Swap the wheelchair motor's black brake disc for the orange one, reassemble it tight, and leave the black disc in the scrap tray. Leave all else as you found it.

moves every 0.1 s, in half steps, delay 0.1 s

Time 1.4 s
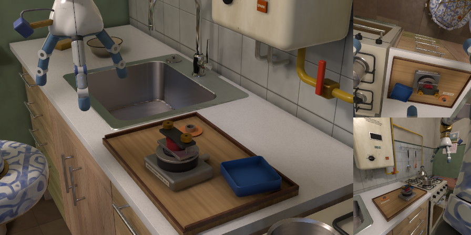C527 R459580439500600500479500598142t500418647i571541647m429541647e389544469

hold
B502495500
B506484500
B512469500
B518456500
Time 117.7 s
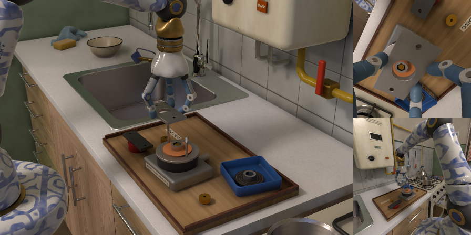C527 R494626510496600498583504555052t500456647i521519644m479519644e424544480

R527526471i499489498m501489498
R510524490
Rt500518496i500490499m500489498
R500502498
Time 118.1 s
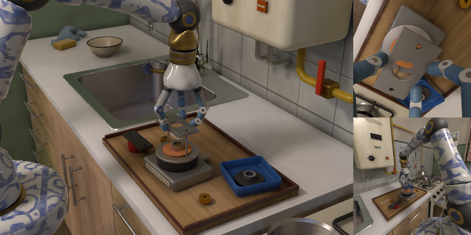C527 R501631502496600498583505556052t500455647i521519644m479519644e429546479

hold
hold
R498504500500502498500
R498512500498506496500
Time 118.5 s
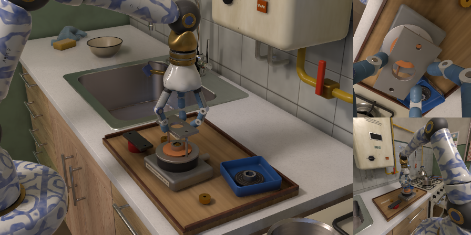C527 R501632502496600498583504556052t500455647i521519644m479519644e429546479

R500514500
R500514502
hold
hold
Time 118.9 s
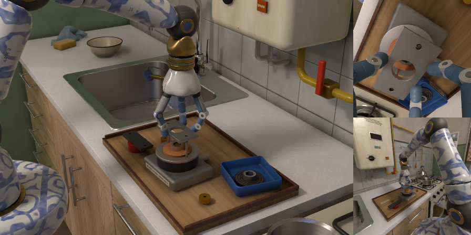C527 R501635502498600497584504554052t500455647i521519644m479519644e429546480

hold
hold
R500508498
R500518498
R500526500
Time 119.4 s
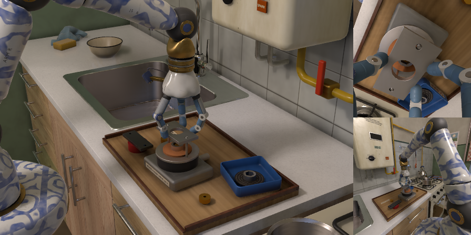C527 R501636502498600497584503554052t500455647i521519644m479519644e429546480

R500526500e512504493
R498526500i500489498m499488498
R500526500
R500524500
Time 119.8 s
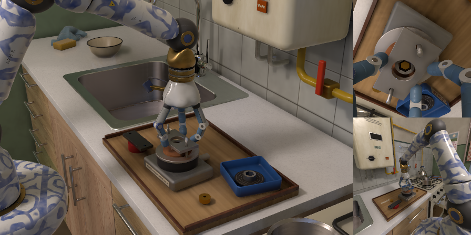C527 R501642502498600497584503554052t500455647i521519644m479519644e432547479

R500522500t500514497i498495499m502495499
Rt500505500i500497500m500497500
Rt500499500i501500500m500501500
Rt500499500i502500500m498501500
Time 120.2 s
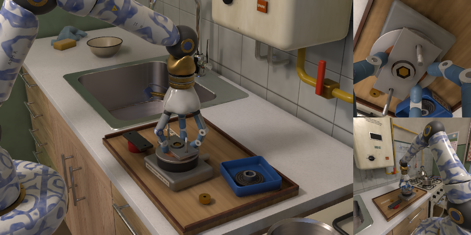C527 R501646502498600497584503554053t500455647i521520644m479520643e433548479

Rt500498500i503501500
Rt500498500i503501500m496501501
Rt500495500i508503501m491503502
Rt500489499i521507502m479508502
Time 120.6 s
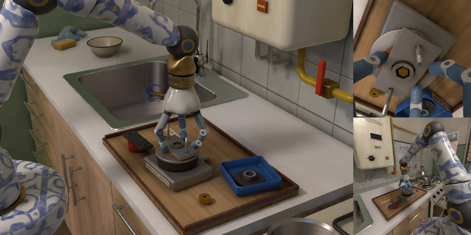C527 R501646502498600497584504554058t500452647i524521644m477521644e433548479

Rt500488499i519505502m480505502
Ri513503501m487502501
Rt500501500i506500501
Rt500505500
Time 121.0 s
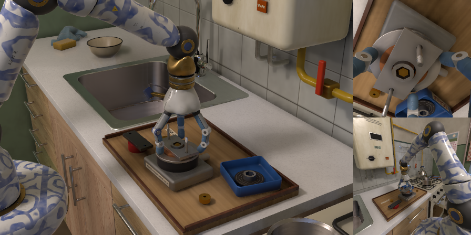C527 R501646502498600497584504554090t500441646i542526646m457526646e433548479

R500498500t500507500
Rt500505500m499500500
hold
hold
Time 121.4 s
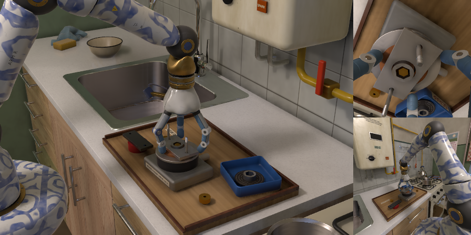C527 R501646502498600497584504554086t500448646i544526647m457526646e433548479

R500482498
R496462502t500503501i498499500m502498501
R483444517t500503500i496498499m504497500
R466440538t500511499i487492498m514492498
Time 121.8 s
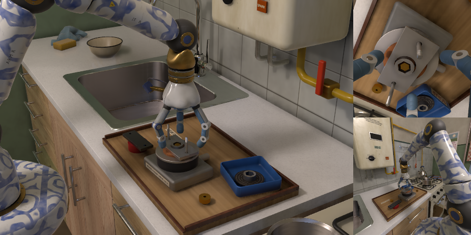C527 R500641503498600497584503554084t500450647i543525647m457525647e432547479

R449452558502500500500t500502500i498499500m502499500
R435470571m498502500
R429492577502500500500i505503501
R429510579502500500500
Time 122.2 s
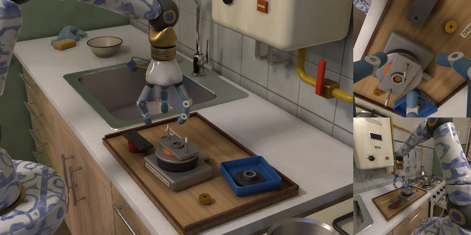C527 R489632515499600498584502554075t500453647i539523646m461523646e423543481

R435534573504498500500
R443554563
R458572546502500498500
R473580529502500498500
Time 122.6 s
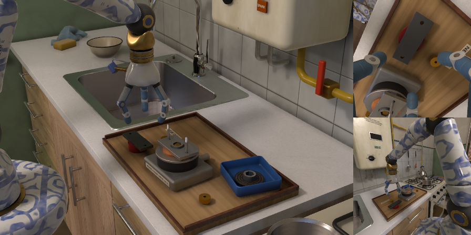C527 R476641529499600499584501554078t500453647i541524647m459524646e419542484

R487566513
R494544504
R500522500502500500500
hold
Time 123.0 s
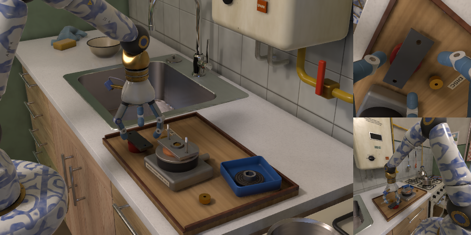C527 R473653532500600499584500554078t500453647i541524647m459524646e423545488

hold
hold
R500508500
R500518498
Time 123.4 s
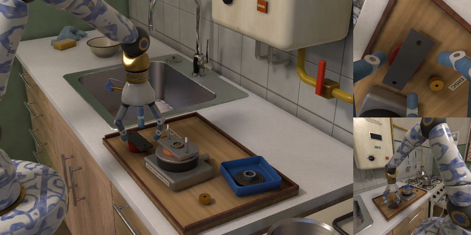C527 R474653532500600500584500554078t500453647i541524647m459524646e423545488

R500524498
R500524500
R500522500
R500518498
